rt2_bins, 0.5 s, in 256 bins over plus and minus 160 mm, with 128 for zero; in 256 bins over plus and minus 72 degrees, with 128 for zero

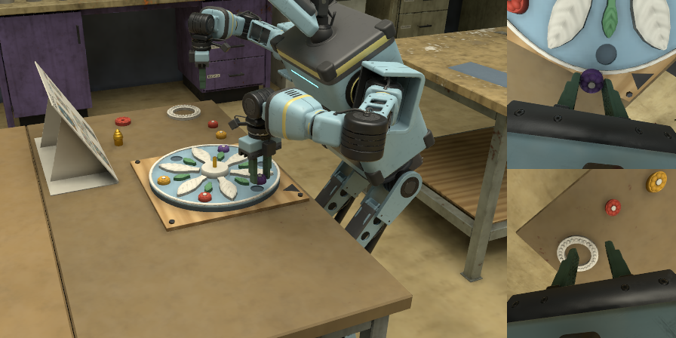R 350 -410 144, 0 -1 -100, 35 94 -1, 43. L 410 218 89, -1 1 -100, -96 -30 1, 35. Base. Camera 1001 1499 835, -36 -81 -46, -92 40 1

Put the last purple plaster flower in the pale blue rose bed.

0 128 128 128 128 128 128 156 121 100 117 128 128 128 183 128 128 128
